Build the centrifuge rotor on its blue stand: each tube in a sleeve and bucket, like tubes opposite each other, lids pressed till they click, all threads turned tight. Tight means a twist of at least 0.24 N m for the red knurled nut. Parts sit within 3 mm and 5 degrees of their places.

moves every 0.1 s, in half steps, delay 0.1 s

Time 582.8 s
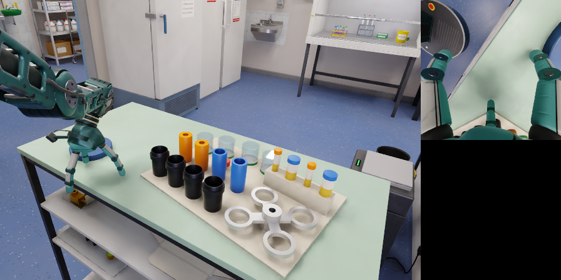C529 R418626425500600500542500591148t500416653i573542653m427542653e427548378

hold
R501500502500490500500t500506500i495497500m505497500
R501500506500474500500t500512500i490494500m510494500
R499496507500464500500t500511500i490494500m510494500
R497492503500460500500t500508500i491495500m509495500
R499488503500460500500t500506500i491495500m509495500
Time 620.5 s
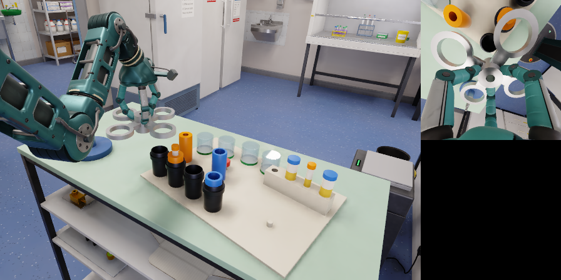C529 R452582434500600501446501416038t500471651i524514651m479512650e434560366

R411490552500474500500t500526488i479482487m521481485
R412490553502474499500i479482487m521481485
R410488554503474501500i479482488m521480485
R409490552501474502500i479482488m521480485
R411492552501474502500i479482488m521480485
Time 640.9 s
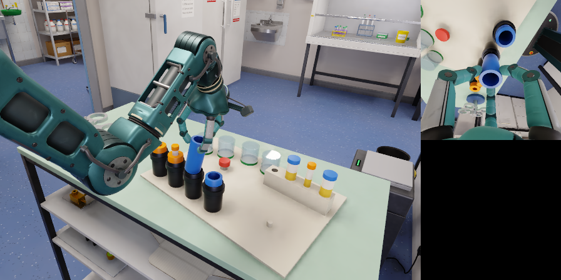C529 R498587406482598506429491430037t500473652i523513652m477513652e460565348

R494502502496500486500i486490493m513491494
R485504505495500483500i486490493m513491494
R481506506495500483500i486490493m513491494
R481510506495500483500i486490493m513491494
R485518505496500486500i486490493m513491494
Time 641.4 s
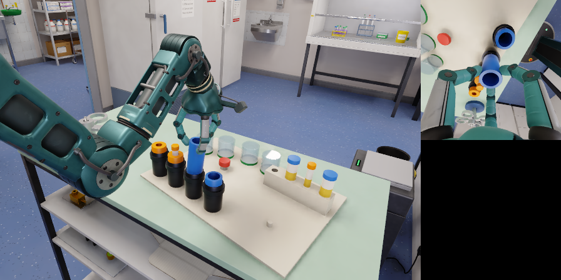C529 R496589407495600502428498431037t500473652i523513652m477513651e454568348

R492528501497500493500i486490493m513491494
R497538499i486490493m513491494
R498552501i486490493m513491494
R498560501i486490493m513491494
R500554500i486490493m513491494
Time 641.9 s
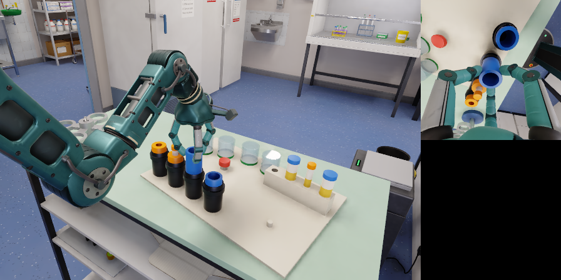C529 R494599407500600500428500431037t500473652i523513652m477513652e450571344

R500538500t500509497i490492496m510493496
R500518500t500503499i496497499m503498499
R500504500502498499500t500499500i501500500m499500500
Rt500499500
Rt500498500i501501500m499501500
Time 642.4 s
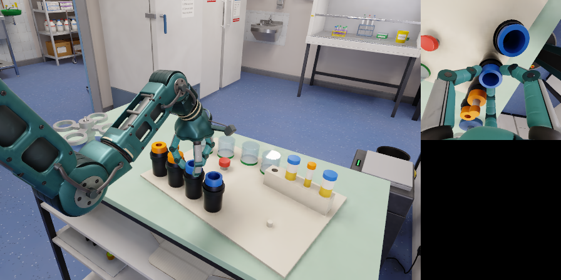C529 R494606407500600500428501430040t500471652i524514652m475514652e449572342

Rt500498500i502501500m498501500
Rt500494500i506504500m495503500
Rt500494500i508505500m494503500
hold
R500498500i502501500
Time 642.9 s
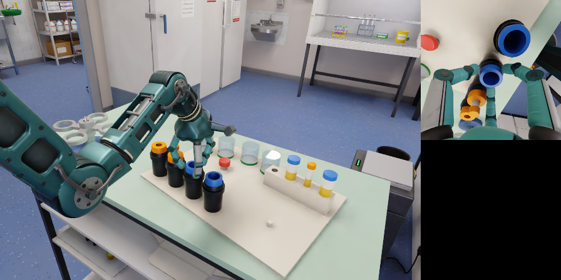C529 R494606407500600501429501430054t500465652i531518652m470517652e449572342

R500490500t500499500
R500478500
R500462500
R500452500m499500500
R500458500
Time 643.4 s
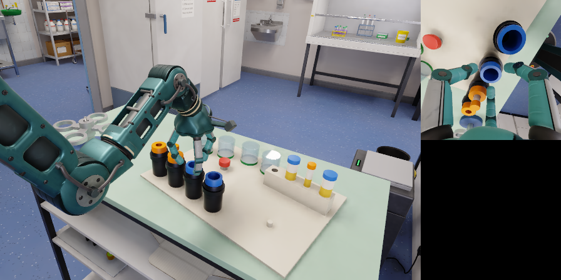C529 R494600407501600501428501430056t500464652i532518652m469518652e450571344

R500470500
R500484500
hold
hold
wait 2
R500496500
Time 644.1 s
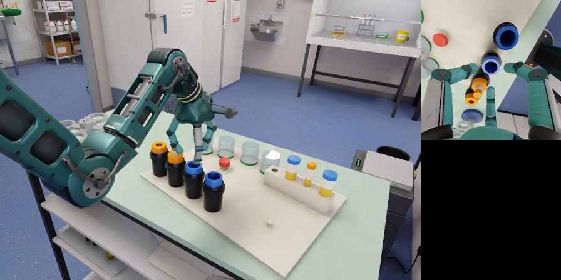C529 R494595407500600501429501430057t500464652i532518652m468518652e451570346

R500486500e500486500
R500478500e500476500
R500480500e499478498
hold
hold
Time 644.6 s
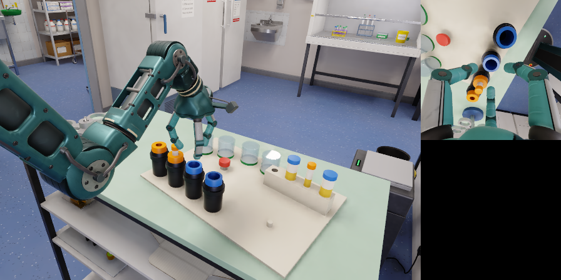C529 R494591407500600501429501430057t500464652i532518652m468518652e451566346

hold
hold
hold
B506500499
B519500496
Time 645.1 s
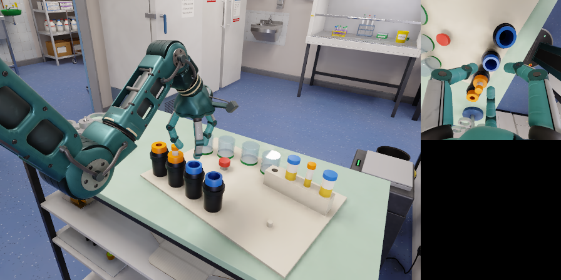C529 R494591407500600501429501430057t500464652i532518652m468518652e451566346

B535500493
B546500491
B551500490
B548500490
B540500492
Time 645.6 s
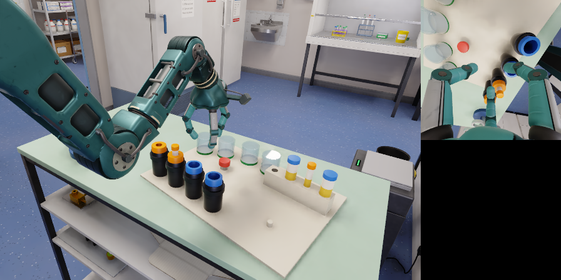C529 R507591425500600500427501432057t500464652i532518652m468518652e463566367

B525500495
hold
hold
hold
hold
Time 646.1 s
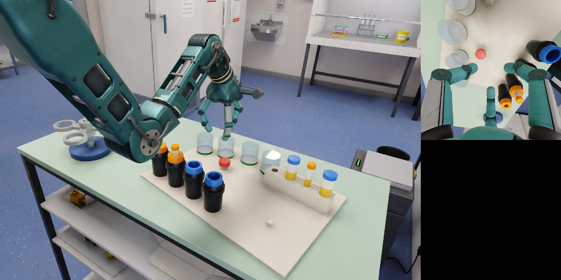C529 R512591431500600501426501433057t500464652i532518652m468518652e467566372

hold
hold
hold
hold
hold
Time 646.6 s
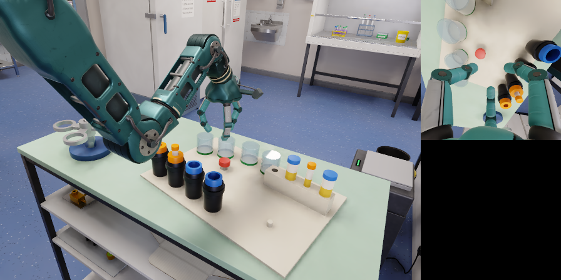C529 R512591432500600500426501433057t500464652i532518652m468518652e466566372

hold
R518502496500504500500i499500500m501500500
R539504488503510501500t500503500i495497499m505497499
R562504477505516502500t500501500i499499500m501499500
R582502467507520501500t500502500i497498500m502499500
